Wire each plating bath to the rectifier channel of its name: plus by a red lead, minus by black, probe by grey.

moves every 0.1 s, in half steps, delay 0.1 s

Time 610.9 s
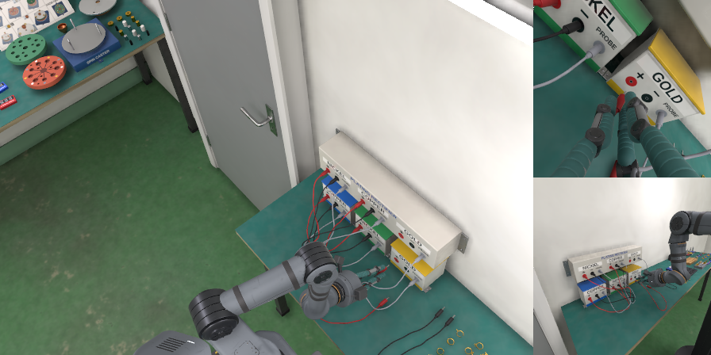C553 R532920466570548554538412529015e484826427

R518504512
R510502506
hold
hold
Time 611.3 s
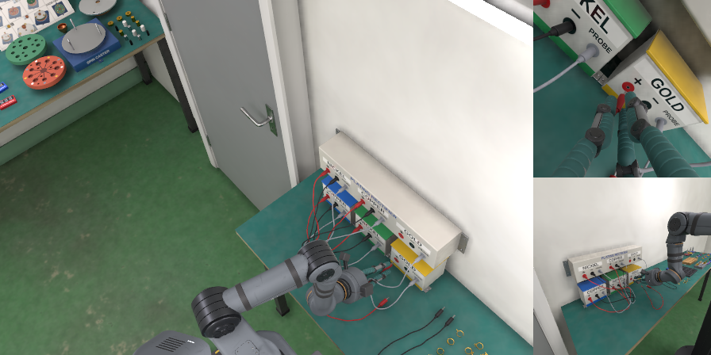C553 R535920468570548554538412529015e485826429

R500500500
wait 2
R502500502
R504500504
R508500506500498500500
R510500506
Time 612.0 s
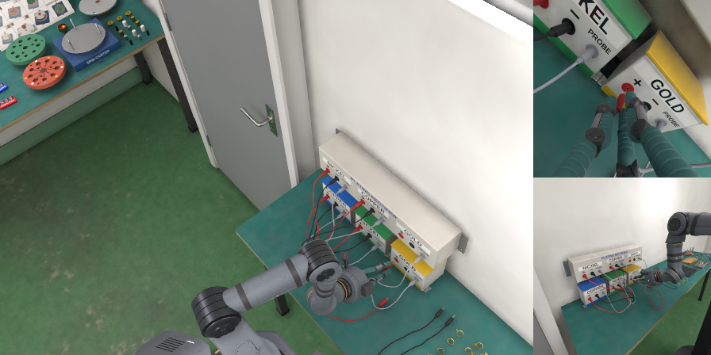C553 R536920469569547554538412529015e486826429

R508500506
R508498508
R508498508
R510498508
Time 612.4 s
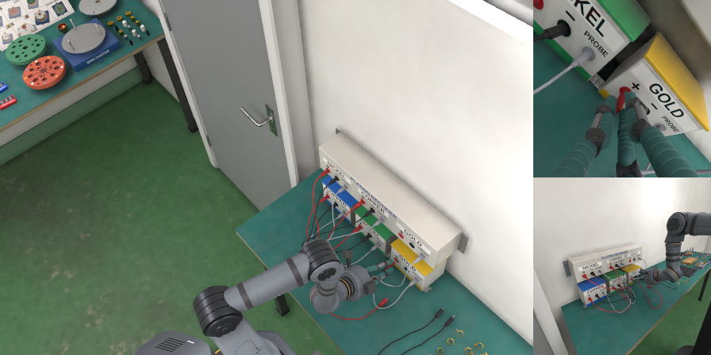C553 R538920470569548554538412529015e486826430

R510498508
R512498510502500498500
R514498510502500496500
R516496512
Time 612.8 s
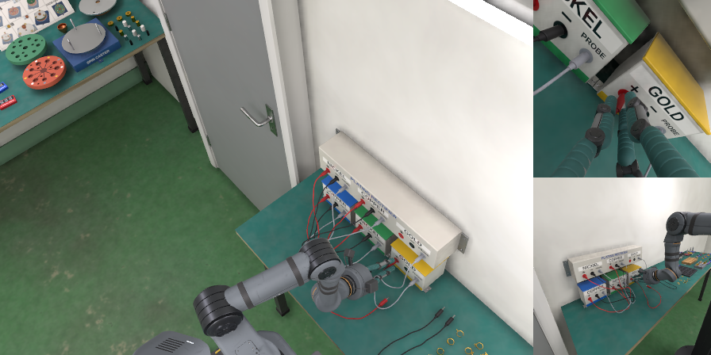C553 R539920471569548554538412529015e487826430

R518494514502498496500
R520494516504498494500
R522494516
R524492518504500494500
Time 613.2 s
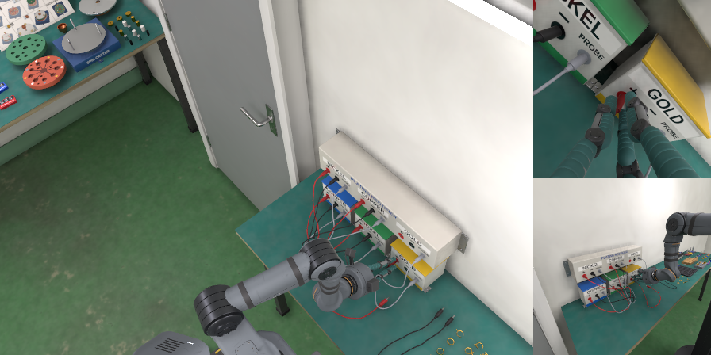C553 R540920472569547554537412529015e487827430

R528492520
R504504502500500500500
hold
hold
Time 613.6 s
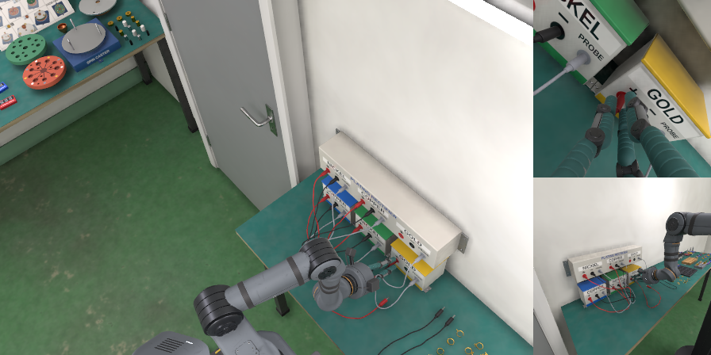C553 R540921472569547554538412529015e487826430

R504502502500500500500
hold
hold
R500502500
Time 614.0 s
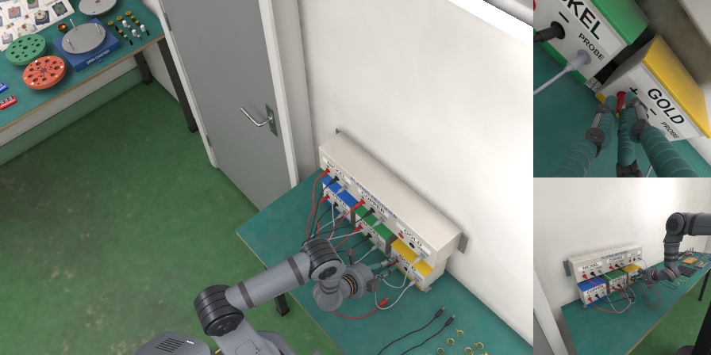C553 R540921472569547554538412529015e487826430

R498502498
hold
hold
hold
hold
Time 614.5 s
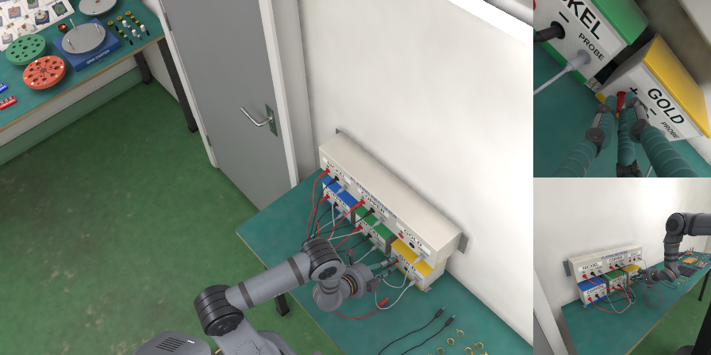C553 R540921472569547554537412529015e487827430

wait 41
R498502498500500500510
hold
hold
hold
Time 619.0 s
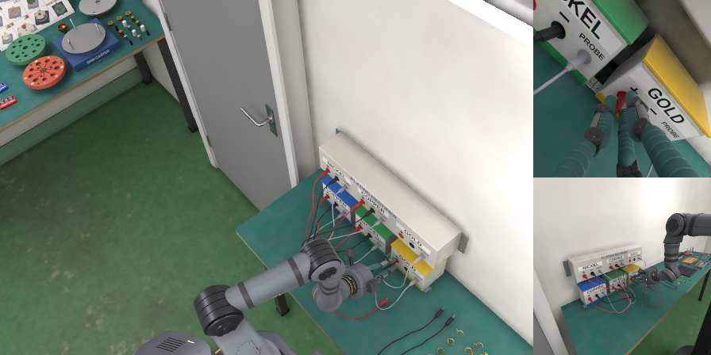C553 R540921471570547554537412528023e487827430

hold
R494490496
R486474488498500502500
R474466472
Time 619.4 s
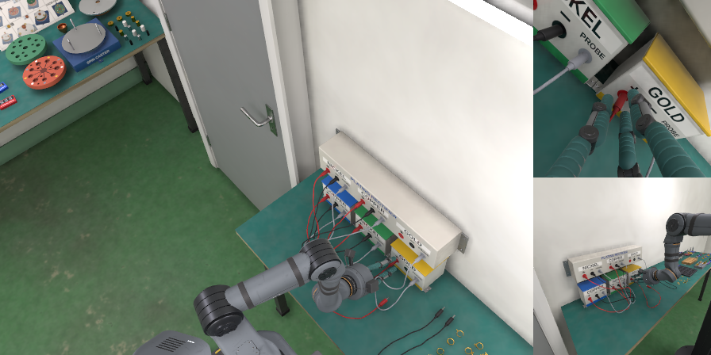C553 R539919471569547554538412529025e486824429

R464466454
R455478436
R449496422502504500500
R451512416502508500500
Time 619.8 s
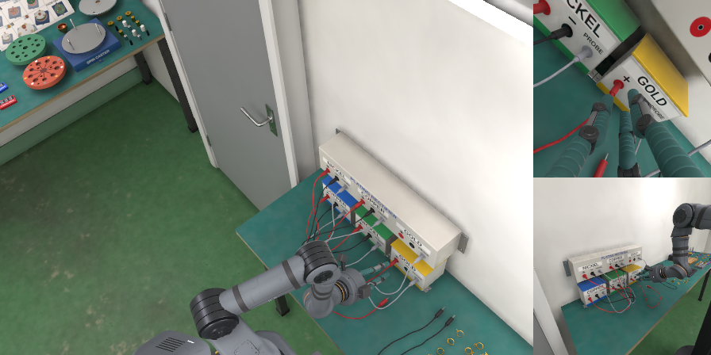C553 R532914461569548554538412530025e485819423

R457524418500512498500e504542452
R469536432500512498500e520554462
R486544452e532560462
R500544474500502500500
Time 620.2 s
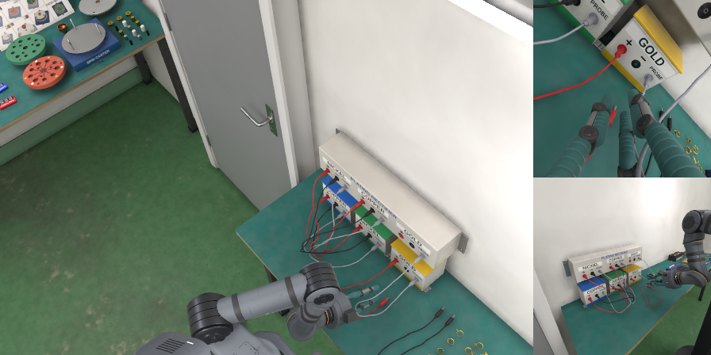C553 R522919443573548548540412526025e488830410

R508538492
R506522500e520524496
Re514508500
hold
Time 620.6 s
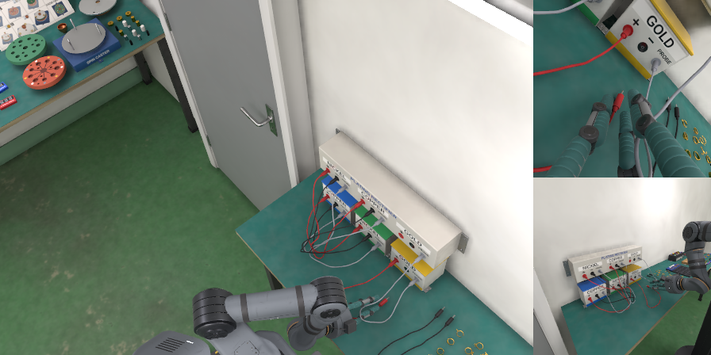C553 R523926441574547548540412526025e491836408

R498500498
hold
hold
hold
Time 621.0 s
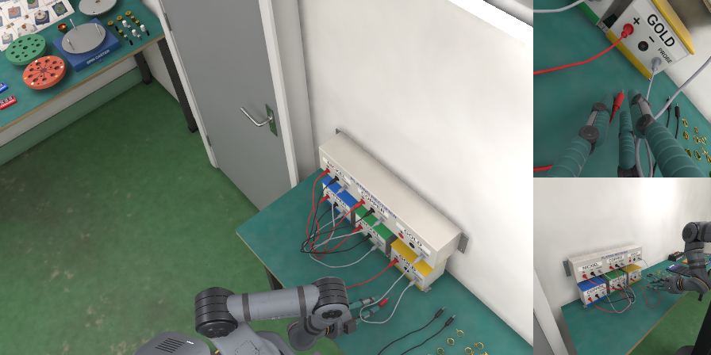C553 R523926441574548548540412526025e491836407

R510504504500496500500
R518506506500492500500
R524510504500488500500
R522514504500488500500
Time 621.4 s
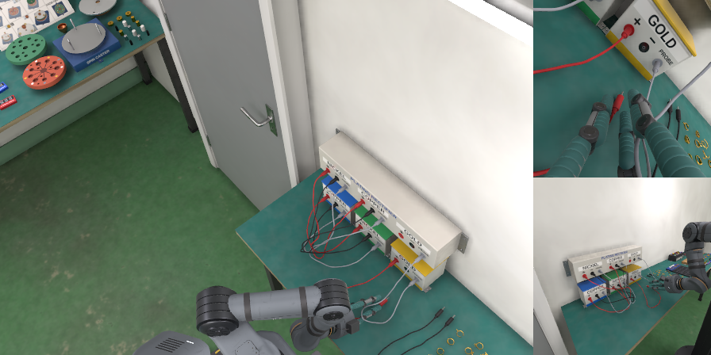C553 R526927442572548551539412527025e494836404

R514518502500492502500e530516476
R504518502500496502494e526522486
R502514502
R500508500500500500490
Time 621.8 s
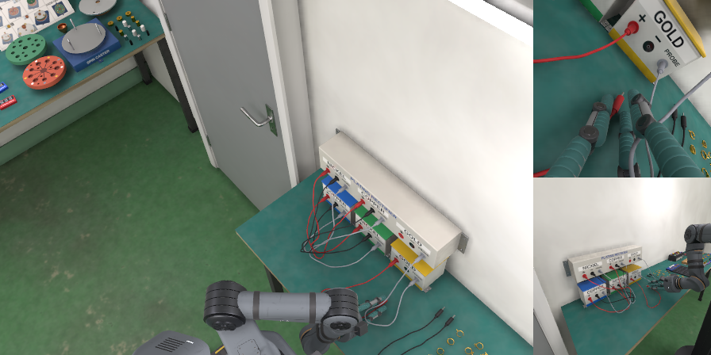C553 R528931443569548555538412529021e498840401

R500502500500500500491
R502502502500500500492
R504500502500500500492
R500500500500500500493
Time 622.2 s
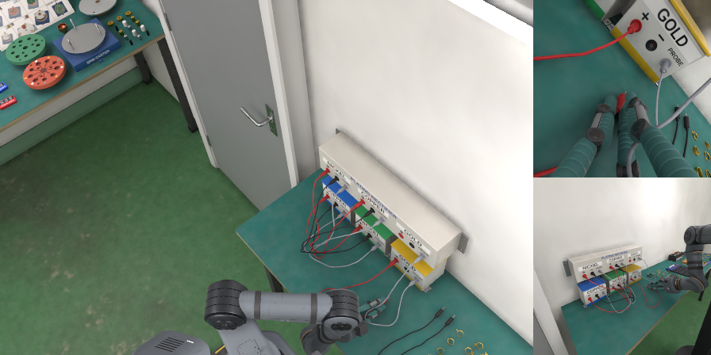C553 R529931443569548555538412529015e498840401

R500500500
hold
hold
hold
R496482500
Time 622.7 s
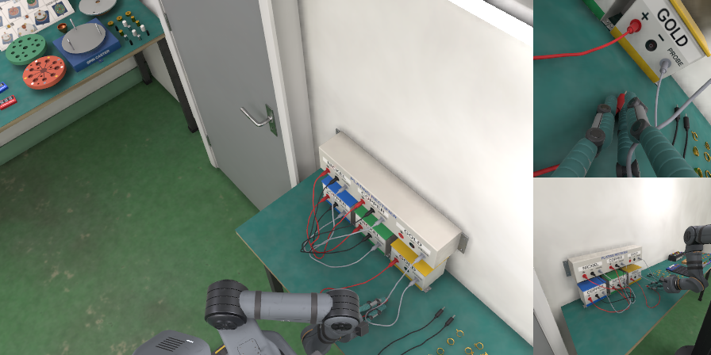C553 R529931443569548555538412529014e498840401

R494460502
R498440512
R502426524500502500500
R504416540
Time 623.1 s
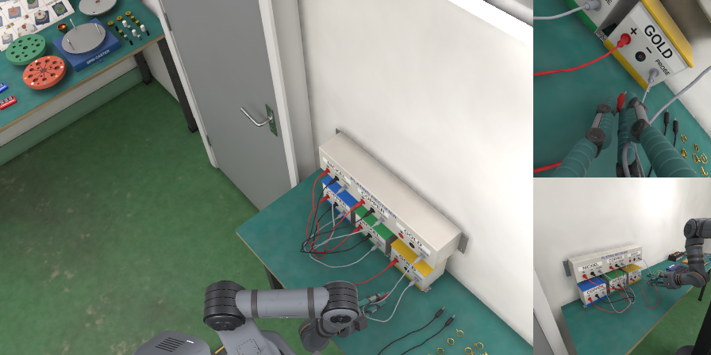C553 R528919445569548554538412529014e497827405

R508410548500502500486
R510412550
R506446532
hold
